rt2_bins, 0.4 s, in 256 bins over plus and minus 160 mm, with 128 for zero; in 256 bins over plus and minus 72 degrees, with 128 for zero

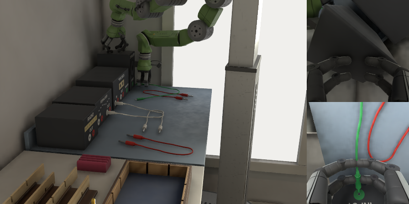R 406 -269 13, 3 0 -100, -13 99 0, 0, tips 19 -6 128, 18 3 128, -18 10 128, -18 -11 128. L 561 -242 195, 25 -24 -94, 69 73 0, 25, tips 18 20 130, 18 -20 130, -18 -21 130, -18 20 130. Base. Camera -243 1493 546, 30 -90 -31, -95 -32 1

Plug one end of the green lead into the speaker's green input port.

0 148 131 129 128 128 128 254 128 128 128 128 128 128 128 128 128 128 128 129 128 128 128 128 128 128 192 128 129 129 128 127 129 128 128 128 128 128 128 128 128 128
